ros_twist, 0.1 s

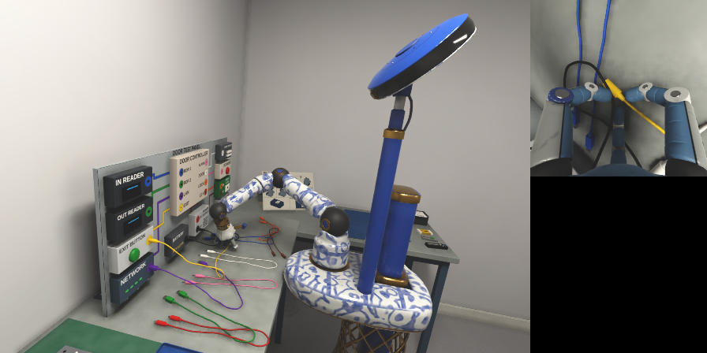R 522 -128 7, -7 -52 -85, 10 84 -53, 22, tips 0 -19 133, 17 9 133, -17 9 132. Base. Camera 137 1055 663, 19 -95 -24, -97 -22 8

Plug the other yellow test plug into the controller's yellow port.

twist: {linear: {x: 0.000, y: -0.001, z: -0.018}, angular: {x: 0.00, y: 0.00, z: 0.00}}
gripper: {position: 0.022}
thumb: {thumb_x: 0.000, thumb_y: 0.000, thumb_z: 0.000}
index: {index_x: 0.000, index_y: 0.000, index_z: 0.000}
middle: {middle_x: 0.000, middle_y: 0.000, middle_z: 0.000}
cmd_vel: {linear: {x: 0.000, y: 0.000}, angular: {z: 0.00}}
